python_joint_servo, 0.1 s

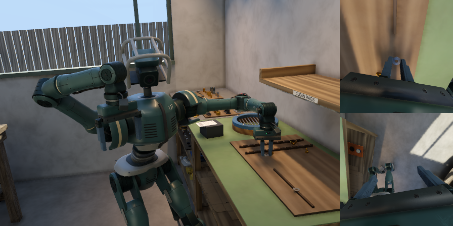R joints -14 133 38 94 -47 101 -152, 383 -323 315, 0 0 -100, 0 -100 0, 110. L joints 78 70 -71 105 -92 98 -7, 430 363 61, 1 -1 -100, -67 -75 0, 22. Torso joints 319. Base. Camera 1108 -655 623, -78 56 -28, 60 80 -7
right.servo_j([-0.250, 2.315, 0.657, 1.645, -0.816, 1.762, -2.645])
right.gripper.move(0.110)
left.servo_j([1.364, 1.229, -1.241, 1.841, -1.602, 1.704, -0.131])
left.gripper.move(0.022)
torso.move(0.319)
base.move(0.000, 0.000, 0.000)

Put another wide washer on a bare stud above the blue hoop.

right.servo_j([-0.249, 2.315, 0.657, 1.646, -0.817, 1.762, -2.644])
left.servo_j([1.337, 1.416, -1.218, 1.980, -1.558, 1.690, -0.092])
left.gripper.move(0.018)
